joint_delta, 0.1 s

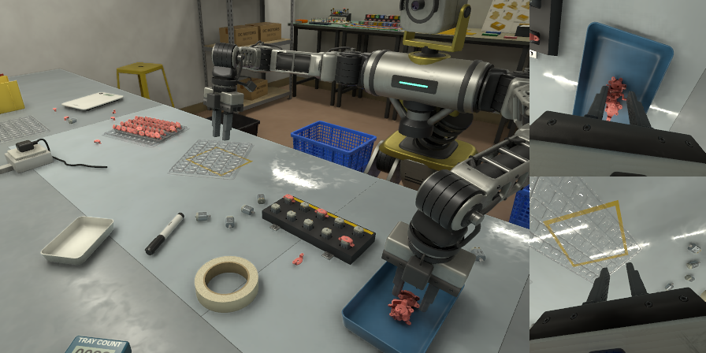R joints 95 73 -83 102 -91 93 -151, 447 -378 110, 18 0 -98, 0 100 0, 31. L joints 95 23 -106 41 112 -90 20, 582 236 34, -14 -11 -98, -7 99 -10, 34. Torso joints 241. Base. Camera 1046 352 486, -64 -60 -48, -68 73 -2

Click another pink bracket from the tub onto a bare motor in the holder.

L500500500500500500500490 B500500500
